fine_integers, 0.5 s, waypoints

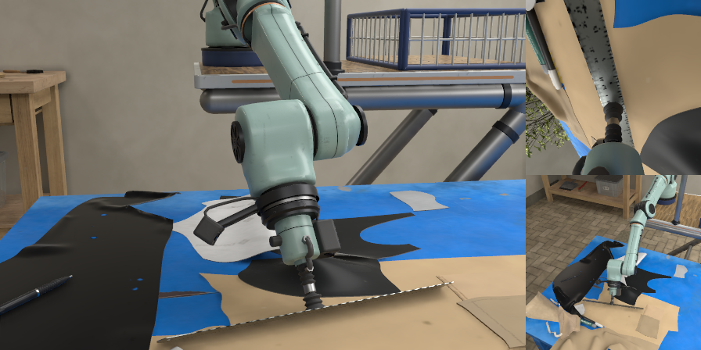R 250 805 11, -16 57 -81, 21 -78 -59, 0. Camera 366 1356 290, -11 -97 -24, -99 11 -1
25020,80545,1062,-24944,-3365,1150,0

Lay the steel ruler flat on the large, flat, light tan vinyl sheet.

25002,80624,1067,-24979,-3358,1168,4000
